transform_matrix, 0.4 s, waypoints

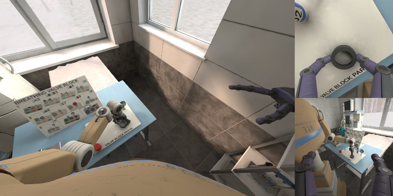R 302 -305 469, -1 98 -19, 99 -2 -12, 126, tips 0 -74 146, 0 74 147. L 386 210 24, 0 0 -100, -2 -100 0, 53, tips 0 35 146, 0 -35 146. Base. Camera 90 2 729, 62 4 -78, 7 -100 0
right matrix: 0.122 0.992 -0.007 0.302 0.189 -0.017 0.982 -0.305 0.974 -0.121 -0.190 0.469; gripper: 0.126; thumb: 0.000 -0.074 0.146; index: 0.000 0.074 0.147
left matrix: 1.000 -0.016 0.002 0.386 -0.016 -1.000 0.001 0.210 0.002 -0.001 -1.000 0.024; gripper: 0.053; thumb: 0.000 0.035 0.146; index: 0.000 -0.035 0.146
base: 0.000 0.000 0.000

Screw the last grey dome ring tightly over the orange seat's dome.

right matrix: 0.121 0.993 -0.006 0.302 0.191 -0.017 0.981 -0.306 0.974 -0.120 -0.192 0.469
left matrix: 0.990 0.141 0.010 0.379 0.141 -0.990 -0.004 0.227 0.009 0.006 -1.000 0.053; gripper: 0.038; thumb: 0.000 0.020 0.142; index: 0.000 -0.013 0.141
